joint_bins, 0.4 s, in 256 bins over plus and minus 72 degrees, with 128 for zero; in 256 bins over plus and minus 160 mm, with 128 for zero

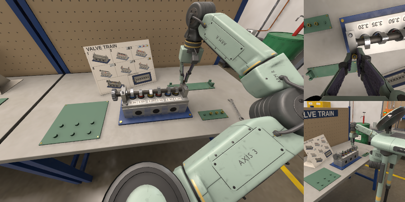R joints 77 112 -69 89 -67 110 -149, 659 -226 178, 0 0 -100, 18 98 0, 11. Torso joints 587. Base. Head -7 45. Camera 237 -10 459, 71 -9 -70, -12 -99 0

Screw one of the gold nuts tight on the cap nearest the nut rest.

130 134 122 128 134 122 202 18 128 128 128 128 128 128
